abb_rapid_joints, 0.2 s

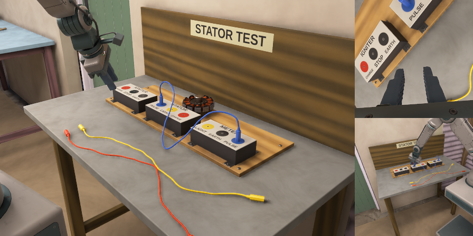R joints -43 34 -22 109 0 13 85, 600 212 153, 48 2 -88, -74 -53 -41, 27. Torso joints 567. Base. Camera -66 -541 491, 72 55 -43, 60 -80 -2
MoveAbsJ [-42.7,33.7,-21.7,109.4,0.0,12.6,84.5], vmax, fine, tool0;
g_MoveTo 27.0;
Set_torso [566.6];
Set_base [0.0,0.0,0.0];

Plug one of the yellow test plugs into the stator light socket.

MoveAbsJ [-31.9,32.2,-10.0,109.7,5.9,13.7,81.6], vmax, fine, tool0;
Set_base [0.1,0.0,0.0];
